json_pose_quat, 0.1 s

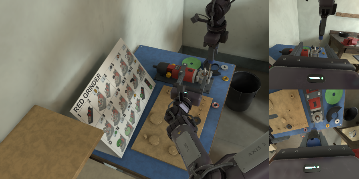R 370 -174 222, -5 1 -100, -13 -99 0, 33. L 412 -54 192, 0 -100 1, -100 0 0, 75. Base. Camera 268 607 898, 36 -55 -75, -90 -43 -12
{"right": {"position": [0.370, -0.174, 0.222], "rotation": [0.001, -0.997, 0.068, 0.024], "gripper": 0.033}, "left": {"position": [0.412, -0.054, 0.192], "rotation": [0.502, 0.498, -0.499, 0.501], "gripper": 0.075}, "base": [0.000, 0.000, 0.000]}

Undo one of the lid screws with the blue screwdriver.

{"right": {"position": [0.371, -0.175, 0.220], "rotation": [0.000, -0.982, -0.189, 0.021], "gripper": 0.000}}
